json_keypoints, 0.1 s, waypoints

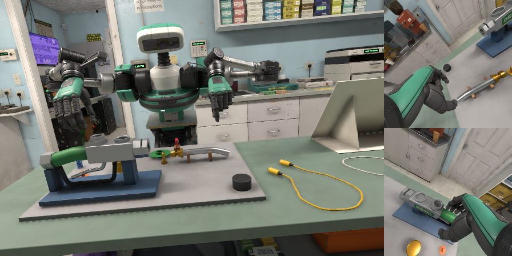R 608 -191 209, -1 21 -98, 100 0 -1, 55, tips 15 12 124, 21 82 126, 4 83 125, -12 83 122, -27 85 109. L 495 196 169, 0 -1 -100, -100 -1 0, 32, tips 15 -14 124, 15 -78 125, 6 -43 74, -10 -40 66, -21 -39 60. Base. Camera 1233 111 329, -97 0 -26, 2 100 -9
{"right": {"points": [609.2, -216.3, 326.4, 570.5, -191.1, 209.5, 645.5, -191.1, 208.7], "thumb": [15.2, 12.1, 124.2], "index": [21.0, 81.7, 125.5], "middle": [4.0, 82.7, 125.3], "ring": [-12.4, 82.8, 121.7], "little": [-27.5, 84.6, 109.0]}, "left": {"points": [494.8, 197.8, 288.6, 469.3, 196.0, 168.6, 520.8, 196.6, 168.7], "thumb": [14.9, -14.3, 124.4], "index": [15.2, -78.3, 125.0], "middle": [6.1, -43.4, 74.3], "ring": [-9.7, -40.2, 66.2], "little": [-21.2, -39.2, 59.7]}, "base": [0.0, 0.0, 0.000]}

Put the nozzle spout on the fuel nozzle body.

{"right": {"points": [649.5, -239.5, 302.4, 610.5, -208.7, 186.7, 686.5, -208.9, 186.0], "thumb": [15.3, 11.0, 124.3], "index": [21.0, 82.0, 125.5], "middle": [4.0, 82.9, 125.3], "ring": [-12.4, 83.3, 121.7]}, "left": {"points": [501.0, 144.4, 234.8, 475.1, 144.3, 114.9, 526.7, 144.3, 114.8], "thumb": [14.7, -14.5, 124.4], "index": [15.3, -77.9, 125.5], "middle": [6.1, -43.4, 74.5], "ring": [-9.8, -40.2, 65.9], "little": [-21.4, -39.2, 59.3]}, "base": [0.2, 0.3, 0.000]}
